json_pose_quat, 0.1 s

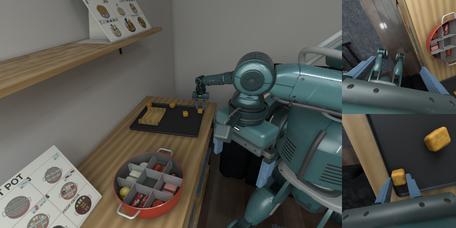R -98 -769 45, -1 -1 -100, 63 -78 0, 34. L 413 -52 402, 0 0 -100, 0 -100 0, 110. Base. Camera 690 134 725, -44 -73 -52, -84 54 -6
{"right": {"position": [-0.098, -0.769, 0.045], "rotation": [0.001, 0.942, 0.334, -0.004], "gripper": 0.034}, "left": {"position": [0.413, -0.052, 0.402], "rotation": [0.000, -1.000, 0.000, 0.000], "gripper": 0.110}, "base": [0.000, 0.000, 0.000]}

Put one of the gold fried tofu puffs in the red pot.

{"right": {"position": [-0.098, -0.769, 0.053], "rotation": [0.001, 0.943, 0.334, -0.003], "gripper": 0.032}}
